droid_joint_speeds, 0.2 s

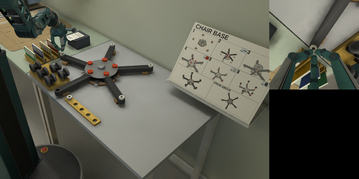R joints -106 26 61 -23 -54 -143, -23 495 878, 0 0 -100, -23 -97 0, 8, tips 0 -12 154, 11 6 154, -11 6 154. Torso joints 809. Base. Camera 758 -701 1640, -20 76 -61, 96 28 4

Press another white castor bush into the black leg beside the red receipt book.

[0.00, -0.02, 0.04, 0.00, -0.01, -0.01, 0.97, 0.000, 0.000, 0.000, 0.000, 0.000, 0.000, 0.000, 0.000, 0.000, 0.001, 0.000, 0.000, 0.00]
